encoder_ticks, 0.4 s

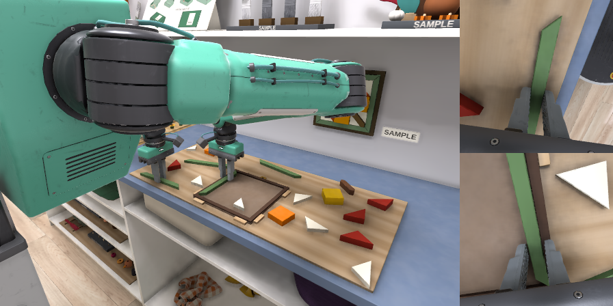R joints 82 23 -108 103 77 -72 -96, 507 -45 33, 0 0 -100, 1 100 0, 22. L joints 64 42 -97 128 -121 84 3, 375 138 26, 0 0 -100, -100 -6 0, 16. Torso joints 664. Base. Camera -138 -569 484, 72 57 -41, 61 -79 -2
2976,2311,825,3219,2921,1231,956,22,2782,2525,941,3508,675,3000,2080,16,664,0,0,2048

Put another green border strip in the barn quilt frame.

2990,2318,835,3233,2935,1217,957,22,2782,2526,941,3508,675,3000,2080,8,664,0,0,2048
